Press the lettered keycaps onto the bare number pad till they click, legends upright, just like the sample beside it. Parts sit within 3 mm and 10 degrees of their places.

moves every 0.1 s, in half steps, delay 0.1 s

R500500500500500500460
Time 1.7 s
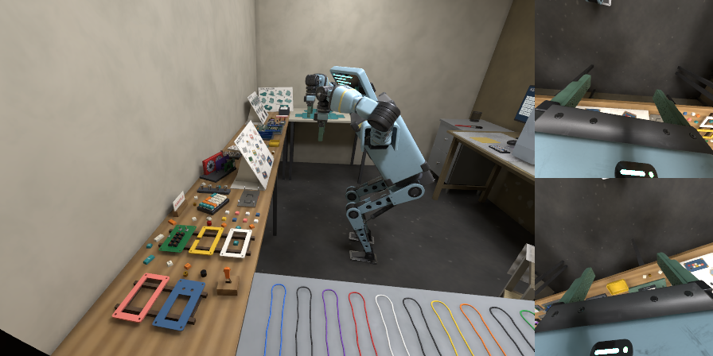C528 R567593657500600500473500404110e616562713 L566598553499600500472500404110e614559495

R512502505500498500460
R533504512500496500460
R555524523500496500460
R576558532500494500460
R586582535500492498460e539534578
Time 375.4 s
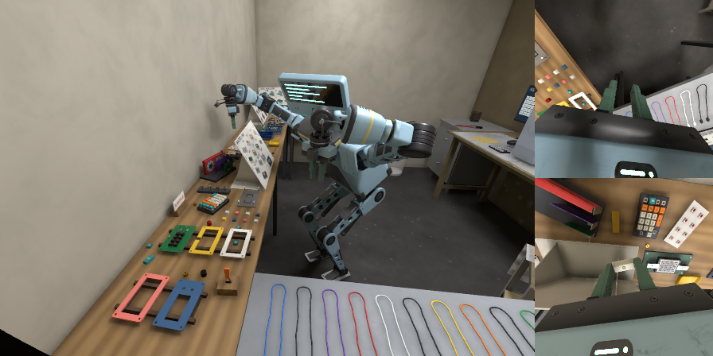C528 R444601616506600501481500598036e494576663 L540600440500600500567500426026e614563431

R495600558501536482500e508542532
R499608546499528482500e510542529
R502612534499522486500e505544524
R501612524499514490500e503542518
R503596514500508494500e501534512
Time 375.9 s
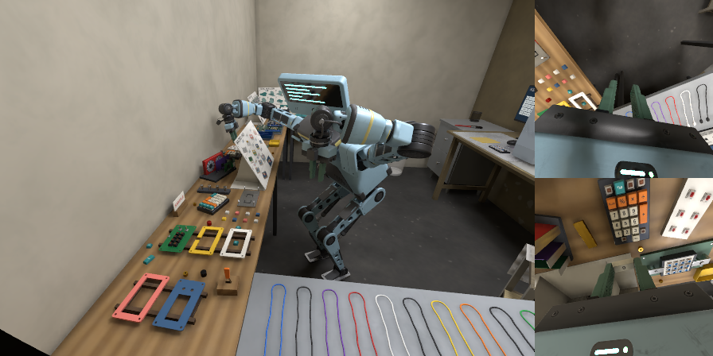C528 R443633631523597497515500599036e496588672 L540600440500600500567500426026e613563431

R502572506500504496500e500522506
R500546500
R500528500
R500514500
R500506500
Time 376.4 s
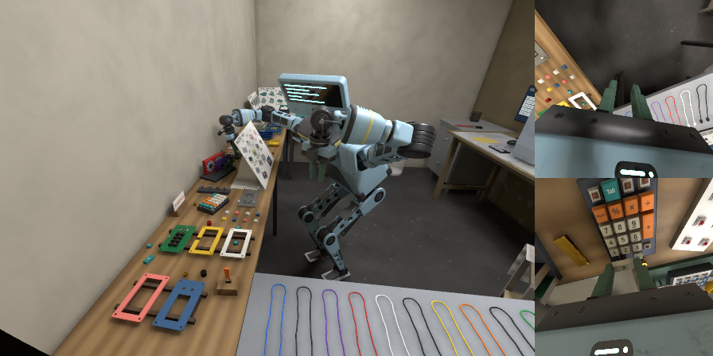C528 R443648632526597496517499598036e496594674 L540600440500600500567500426026e613563431

hold
hold
R500500500
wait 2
R500504498
R500508498498500502500
R500508498
R500506500
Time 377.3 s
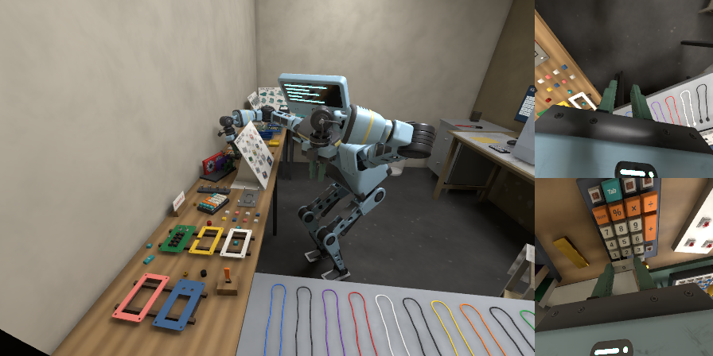C528 R443649632525597495517500598036e496595674 L540600440500600500567500426026e613563431

hold
R500502500
hold
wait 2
R500500500500500500510
R500500500500500500505
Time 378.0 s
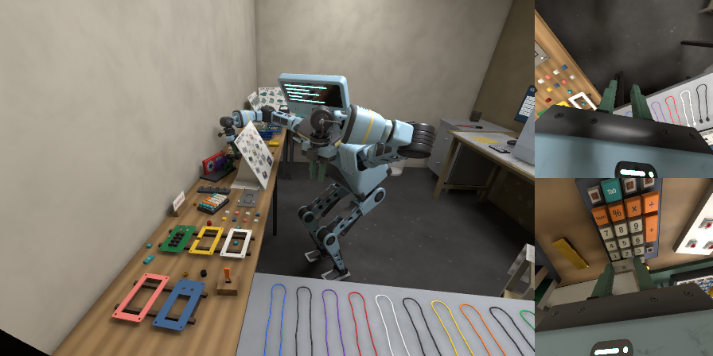C528 R443650632525597495517500598036e496595674 L540600440500600500567500426026e613563431

hold
hold
R504496500
R510490497
R512488497
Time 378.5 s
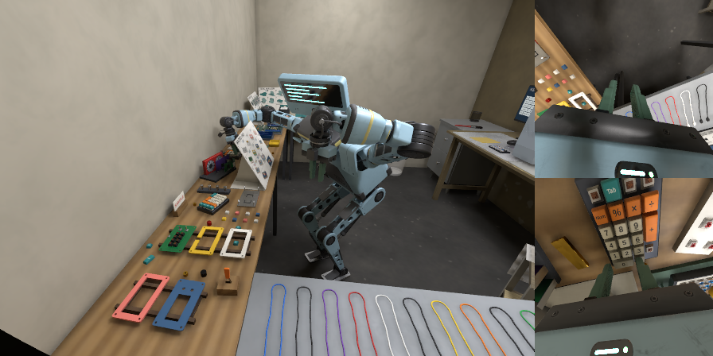C528 R444650632525597495517500598041e496595674 L540600440500600500567500426026e613563431

hold
hold
hold
R500500500502500500460
hold
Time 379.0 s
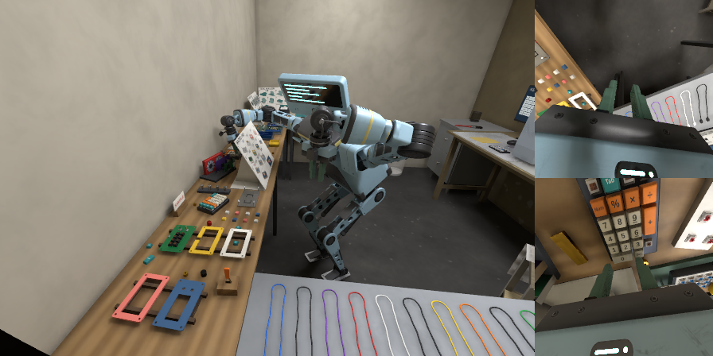C528 R445648632525597495517500598041e497595675 L540600440500600500567500426026e613563431

hold
hold
hold
hold
R500508500
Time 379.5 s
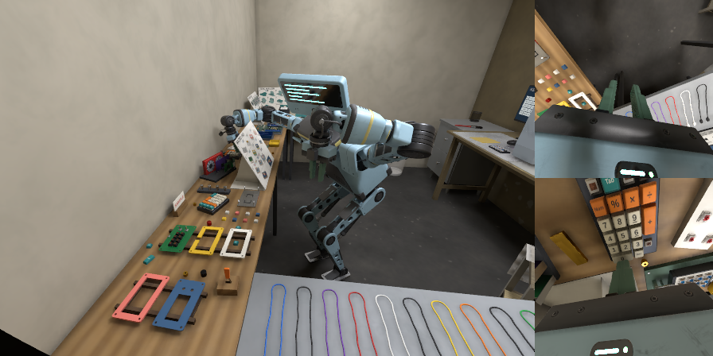C528 R445648632525597496517500598000e497595675 L540600440500600500567500426026e613563431

R500518500
R500522500
R500516500
R500510500
R500498500500500498500
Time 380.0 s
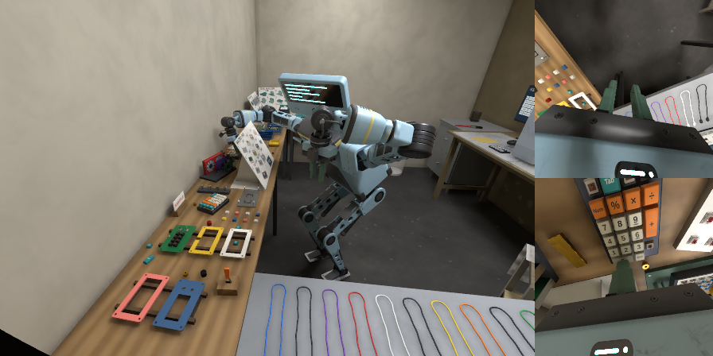C528 R445650632524597496517500598000e497596675 L540600440500600500567500426026e613563431

R500492500
R500492498
hold
R500498500
hold
R500486502500500500526
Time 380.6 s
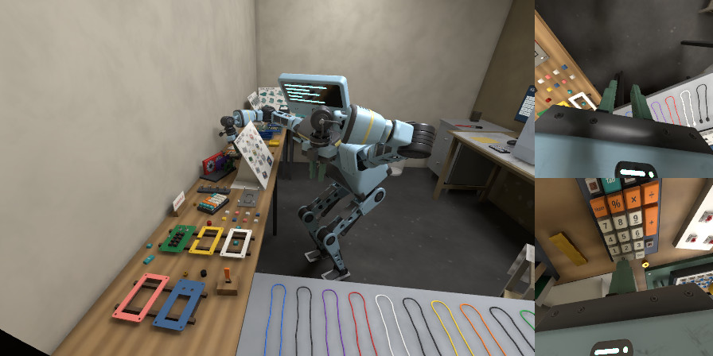C528 R445649632525597496517500598000e497596675 L540600440500600500567500426026e613563431

R500462504
R500430506500500504500
R501400510500498508500e510468503
R502388500501492510500e508460498
R501388476503486514500e497460484
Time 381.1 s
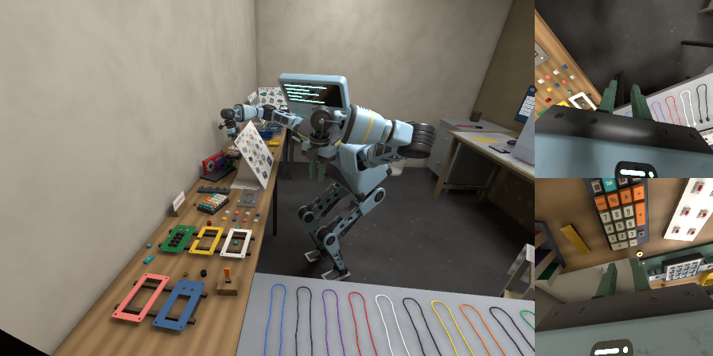C528 R445635633522597496517500599026e498591676 L539600440500600500567500426026e613563431

R497398450503482518500e488454471
R496412426501480518500
R497424408501480516500
R498436400501480514500
R500442394499480514500
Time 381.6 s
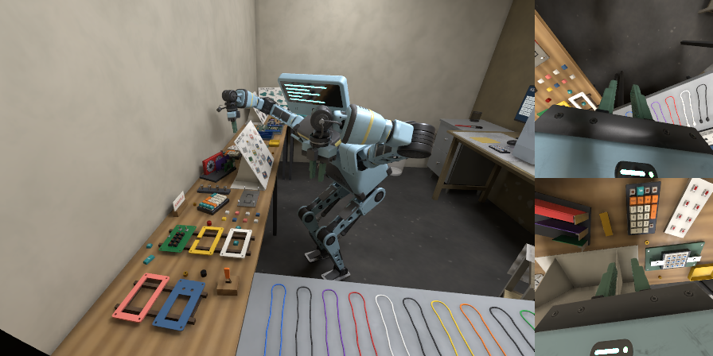C528 R445608618507600500500500600026e495579667 L540600440500600500567500426026e613563431

R504448392499480512500e482454433
R506452391499480512500e484454429
R510454389497480512500e486460427
R512458389497482510500e490466424
R514460389496482508500e493468420
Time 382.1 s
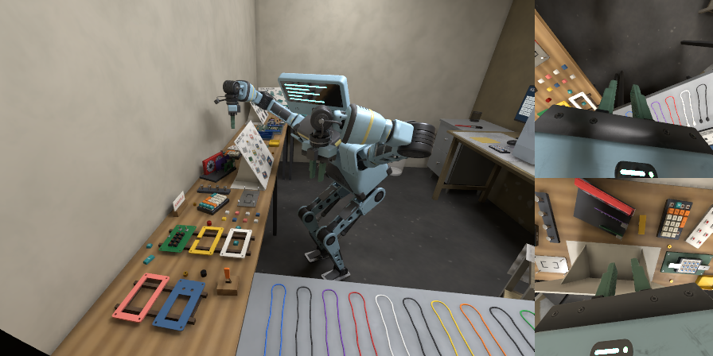C528 R447593588495600499481500598026e490567647 L540600440500600500567500426026e613563431

R518462387496480508500e497468416
R521464387497480510500
R526466388497482510500
R530468390496482508500
R536470390496482506500
